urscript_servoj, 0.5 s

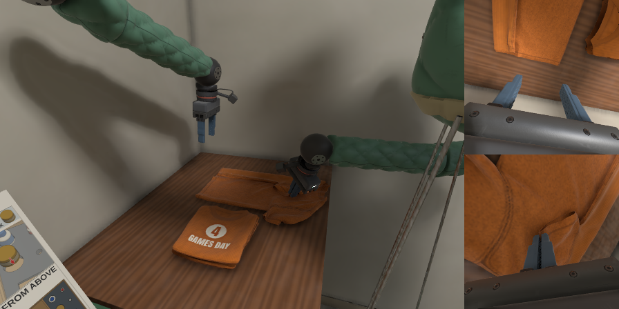R joints -2 25 -43 116 -8 -86 -26, 518 -102 30, 43 -12 -89, 86 -25 45, 3. L joints 84 28 -111 97 76 -68 -78, 766 57 212, 7 4 -100, -48 88 0, 66. Torso joints 942. Base. Camera 26 562 501, 71 -59 -38, -65 -76 -4
servoj([-0.0274, 0.4289, -0.7573, 2.0329, -0.1333, -1.4965, -0.4546]) # right
rq_move(249) # right
servoj([1.4641, 0.4948, -1.9397, 1.6850, 1.3214, -1.1817, -1.3610]) # left
rq_move(101) # left
set_torso([0.942])
set_base([0.000, 0.000, 0.0000])

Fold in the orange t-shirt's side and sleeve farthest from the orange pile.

servoj([-0.0336, 0.4327, -0.7638, 2.0208, -0.1642, -1.4654, -0.4402]) # right
rq_move(225) # right
set_base([0.000, 0.000, 0.0004])
